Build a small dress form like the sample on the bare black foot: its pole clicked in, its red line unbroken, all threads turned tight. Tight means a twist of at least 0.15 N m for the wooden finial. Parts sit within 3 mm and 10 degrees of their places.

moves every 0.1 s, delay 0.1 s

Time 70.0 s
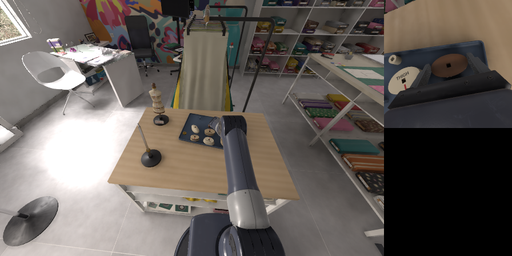C546 R581690405570571494491500400090e541594344 E506545

R489460488
R479460481500496500500
R471465476500490500500
R465470472500486500500
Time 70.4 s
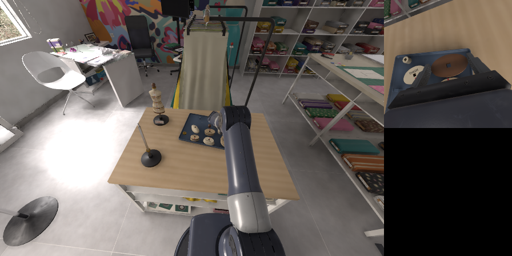C546 R570672397570571502501501400090e536575336 E506545

R462474472499484500500
R461476473499482500500
R460477474500481501500
R459477475500481501500
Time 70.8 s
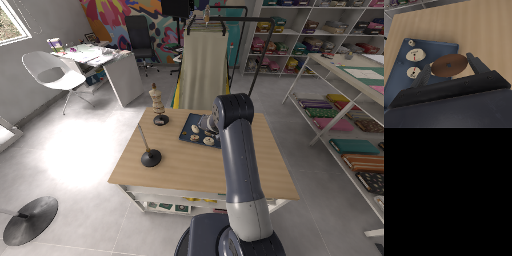C546 R555663387568571518526500403090e528557322 E506545

R458477475499481500500
R457478476499482500500
R456479478500482500500
R455479479500482500500
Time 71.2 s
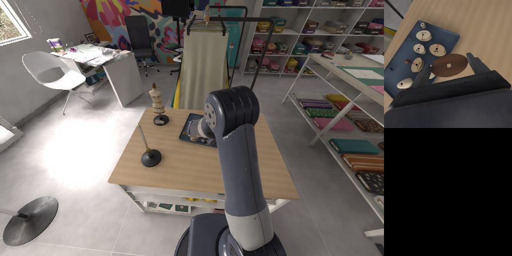C546 R535653376560571537552500415090e521546306 E506545

R454478480500481501500
R454478481500481501500
R454479482500482500500
R452478484500481500500
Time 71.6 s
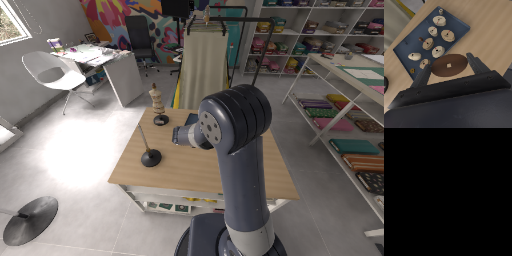C546 R515644368547571552574500433090e519538291 E506545

R451478485499481500500
R451478486499481501500
R450478488500481501500
R450478490500482500500
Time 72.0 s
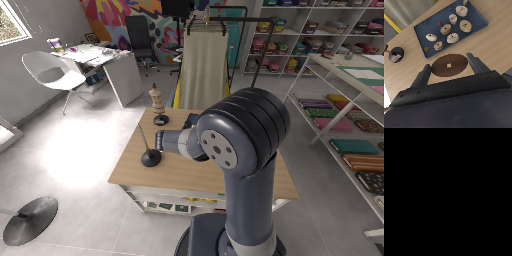C546 R490633361528571564592500460090e519534281 E506545

R449478490500481500500
R449477491500481501500
R449477493500481501500
R448477495500481501500
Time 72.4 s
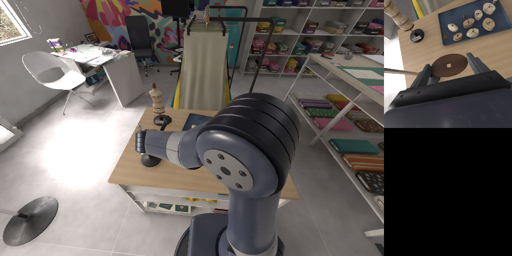C546 R466623357508572569599500488090e518533275 E506545

R449477496500481501500
R450477498500482500500
R450477500500485500500
R456480500500490501500
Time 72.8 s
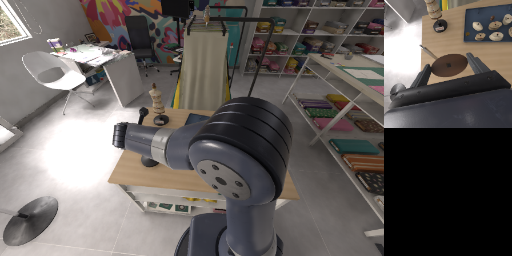C546 R444613356492572569599500513090e514534275 E506545

R468484501
R481489501
R491495501
R498498500501499500500
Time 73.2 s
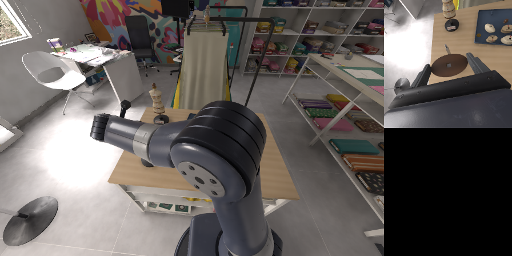C546 R436610357490572569599500514090e510536276 E506545

hold
hold
R501499500
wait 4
R502500500
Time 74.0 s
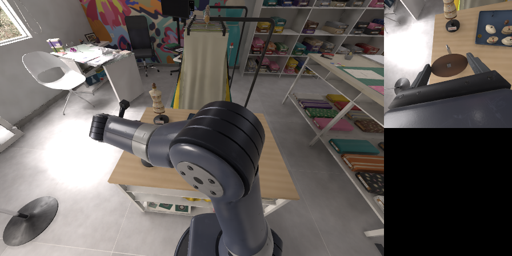C546 R436609357489571569599500515090e510536276 E506545

hold
hold
hold
R500499513
R499500527
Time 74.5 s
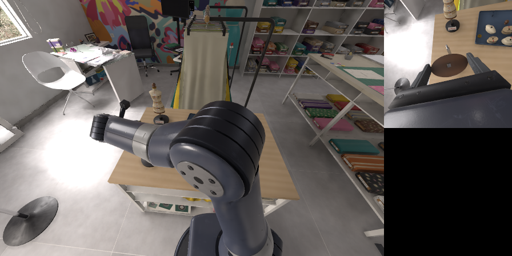C546 R436609359489571569599500515090e509537277 E506545

R498503535
R498504535
R499508526
R500511514
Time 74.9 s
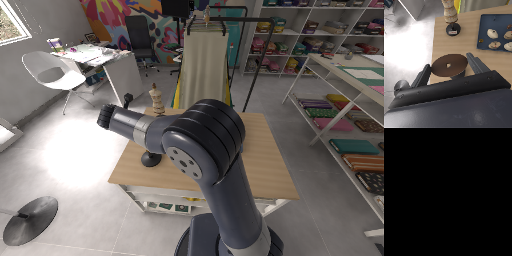C546 R435611372490572569599500515090e505541285 E506545

R500512505
R501514501
R501516499
R501518499
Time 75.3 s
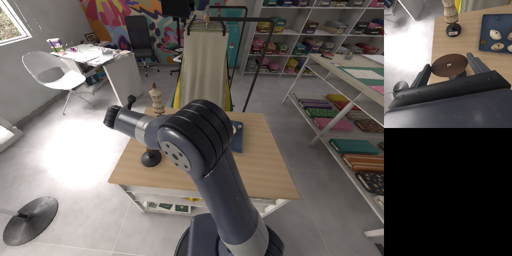C546 R435618375490571569599500515090e503543287 E506545

R501524499
R502532499
R502540500
R502546499499501500500
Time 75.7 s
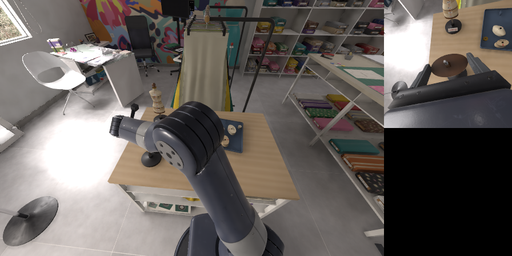C546 R435630375489571569599500515090e499547290 E506545

R502549499
R502549499500500500500
R502550499
R502548499
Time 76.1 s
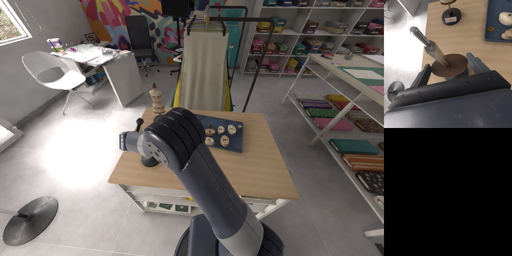C546 R435651374489571569599500515090e491555296 E506545

R503541499
R503533499
R503523499
R503515499
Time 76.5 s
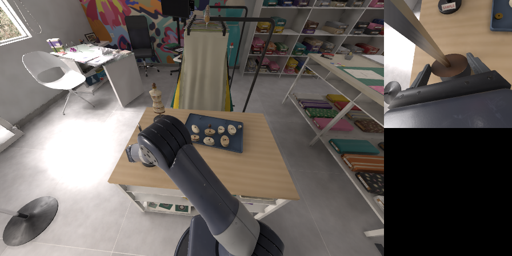C546 R435668374489571569599501515090e486563300 E506545

R503508499
hold
hold
R503502499499500499518
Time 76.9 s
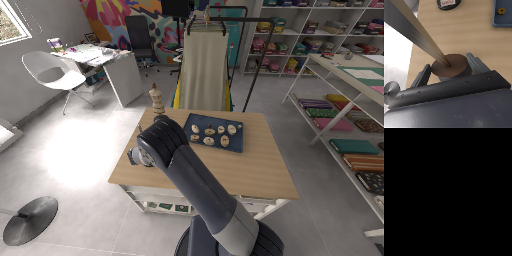C546 R434671375489571570599501515090e485564300 E506545

hold
hold
hold
R501495494
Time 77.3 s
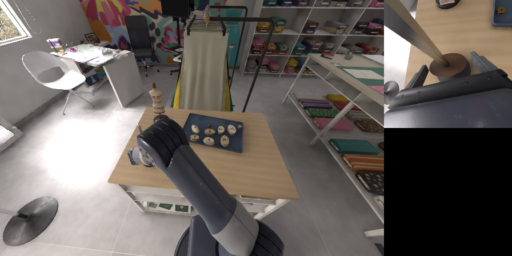C546 R435671374490572569599500515108e485565301 E506545

R503490482
R507484471
R512479463500499499500
R523479467499499498500
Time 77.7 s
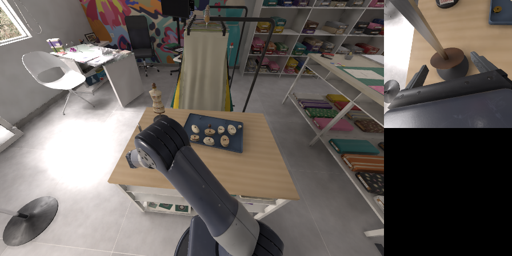C546 R437666365489572569599500515108e488557293 E506545

R539483482498500498500
R549488499497500498465
R552492509497500498500
R551495515497501499500
